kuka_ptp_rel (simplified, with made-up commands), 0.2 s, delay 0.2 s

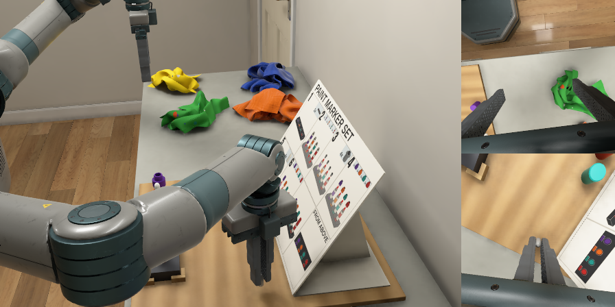R joints 102 42 -106 96 -82 81 -56, 639 -265 54, 0 0 -100, 95 31 0, 10. L joints 116 69 -87 117 -68 109 -127, 456 396 244, 0 0 -100, 0 100 0, 128. Torso joints 583. Camera 496 -974 746, 12 86 -50, 99 -16 -4

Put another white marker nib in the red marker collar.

R: PTP_REL {A1 2.73, A2 0.23, A3 0.52, A4 5.64, A5 2.20, A6 0.56, A7 5.18}
R: GRIP(0.4)
